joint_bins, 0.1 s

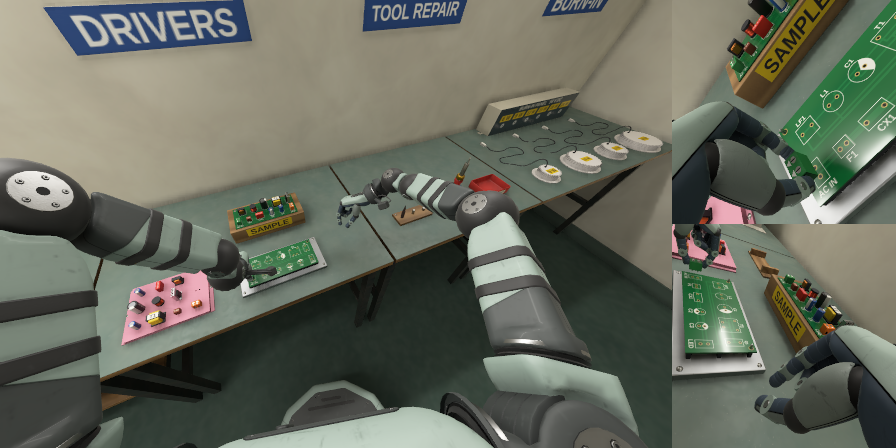R joints 98 22 39 51 -14 -58 -54, 599 -107 107, -32 30 -90, 48 87 12, 4, tips 13 27 104, 13 51 106, 6 37 62, -9 34 55. L joints 126 12 24 121 38 28 18, 486 192 61, 0 0 -100, -97 -26 -1, 10, tips 13 -23 104, 13 -53 105, 6 -38 53, -9 -35 47. Torso joints 721. Base. Camera 133 -11 651, 65 -10 -76, -14 -99 0

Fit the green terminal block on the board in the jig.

128 128 128 128 128 128 128 13 128 128 128 128 128 128 128 128 128 128 128 128 128 128 128 128 128 128 128 0 128 128 128 128 128 128 128 128 128 128 128 128 128 128 128 128
